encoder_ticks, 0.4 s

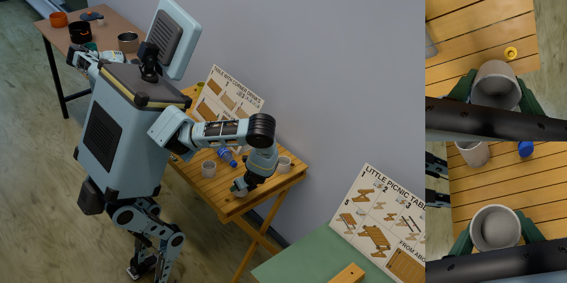R joints -26 131 -9 121 16 20 31, 322 -314 801, 0 58 -81, 100 0 -1, 66. L joints 116 99 -117 115 -101 67 -103, 306 526 797, -1 -1 -100, -86 51 1, 66. Torso joints 417. Base. Camera -629 -1434 2251, 45 63 -63, 81 -59 -1
1755,3537,1942,3429,2235,2281,2406,66,3370,3177,716,3351,896,2806,879,66,417,0,0,2048

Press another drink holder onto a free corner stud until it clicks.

1772,3467,1897,3529,2207,2176,2356,56,3340,3225,697,3447,825,2783,944,57,415,0,0,2048
